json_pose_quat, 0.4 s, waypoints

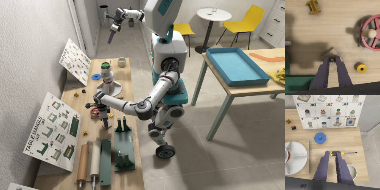R 479 -301 1109, 44 -6 -90, -14 -99 0, 19. L 483 335 812, 0 0 -100, 21 -98 0, 19. Base. Camera 269 1071 1791, -4 -72 -69, -100 5 1
{"right": {"position": [0.479, -0.301, 1.109], "rotation": [0.015, 0.972, -0.068, 0.226], "gripper": 0.019}, "left": {"position": [0.483, 0.335, 0.812], "rotation": [0.001, 0.994, 0.107, -0.001], "gripper": 0.019}, "base": [0.000, 0.000, 0.000]}

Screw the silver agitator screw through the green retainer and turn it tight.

{"right": {"position": [0.480, -0.301, 1.109]}, "left": {"position": [0.483, 0.331, 0.824], "gripper": 0.000}}
